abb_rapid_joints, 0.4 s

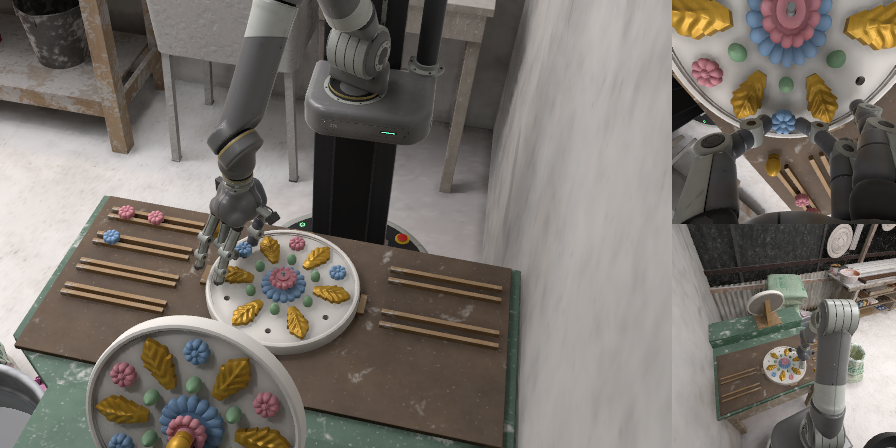R joints 23 26 -1 123 -8 36 -1, 463 -175 836, 0 1 -100, 84 -54 0, 29, tips 0 -28 175, 30 94 177, 0 24 178, -30 94 177. Torso joints 714. Camera 1484 138 1959, -70 -8 -70, -16 99 4
MoveAbsJ [23.3,25.9,-0.5,123.4,-8.0,35.8,-1.2], vmax, fine, tool0;
g_MoveTo 28.5;
Set_thumb [0.0,-27.7,175.4];
Set_index [30.3,94.3,176.7];
Set_middle [0.0,24.2,177.7];
Set_ring [-30.3,94.3,176.7];
Set_torso [713.6];

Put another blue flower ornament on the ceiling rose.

MoveAbsJ [23.3,27.5,-0.5,123.4,-7.4,33.8,-0.7], vmax, fine, tool0;
g_MoveTo 14.1;
Set_thumb [0.0,-20.2,173.4];
Set_index [30.3,94.2,176.8];
Set_middle [0.0,13.2,174.5];
Set_ring [-30.3,94.3,176.8];
